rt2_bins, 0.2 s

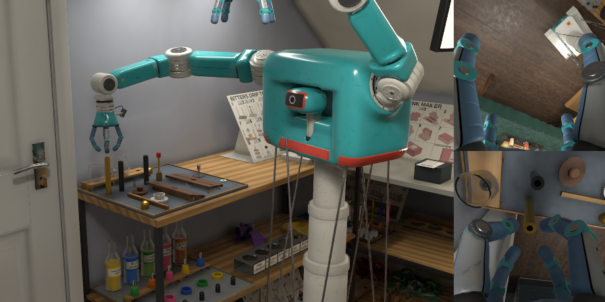R 503 -534 1030, 1 1 -100, 36 93 1, 36, tips 0 -25 123, 25 0 123, 0 25 123, -25 0 123. L 503 240 1465, 0 0 -100, 0 -100 0, 126, tips 0 73 123, 73 0 123, 0 -73 123, -73 0 123. Base. Camera 1259 1291 1493, -54 -80 -24, -83 56 0

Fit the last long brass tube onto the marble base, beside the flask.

0 128 128 126 128 128 128 181 128 128 128 128 128 128 128 128 128 128 128 128 128 128 128 128 128 128 0 128 128 128 128 128 128 128 128 128 128 128 128 128 128 128
